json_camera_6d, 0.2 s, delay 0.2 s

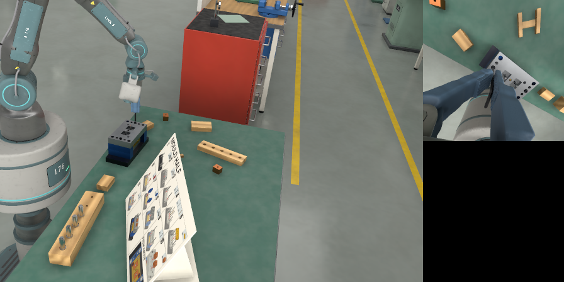R -296 -125 1574, -11 84 54, 8 54 -84, 4. Base. Camera 924, 11 -84 -53
{"arm": {"position": [-0.296, -0.125, 1.574], "rotation": [0.991, 0.047, 0.127, 0.081, 0.544, -0.835], "gripper": 0.004}, "base": [0.000, 0.000, 0.000]}

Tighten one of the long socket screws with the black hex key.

{"arm": {"position": [-0.297, -0.122, 1.577], "rotation": [0.991, 0.046, 0.126, 0.081, 0.544, -0.835], "gripper": 0.000}, "base": [0.000, 0.000, 0.000]}
